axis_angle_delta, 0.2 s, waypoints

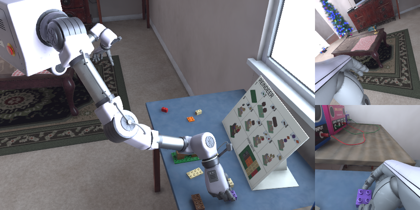R 259 -780 770, 36 -35 -86, -78 -62 -7, 16, tips 12 22 124, 22 61 125, 5 44 71, -11 40 63, -27 38 57. L 520 273 865, 12 1 -99, 4 -100 0, 96, tips 15 12 123, 26 -105 124, 5 -106 125, -16 -106 122, -40 -102 103. Base. Camera -391 -1037 1664, 58 56 -59, 68 -73 -2

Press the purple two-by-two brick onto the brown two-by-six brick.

right position: 0.6 1.4 1.6; rotation: -0.01 -0.01 1.00 0.5; gripper: 0.0; thumb: 0.6 2.6 -0.7; index: -0.2 -2.3 -1.0; middle: 0.0 0.0 -0.2; ring: 0.0 0.0 -0.2; little: 0.0 0.0 -0.2
left position: 0.0 0.0 0.0
base: 0.0 0.0 0.0
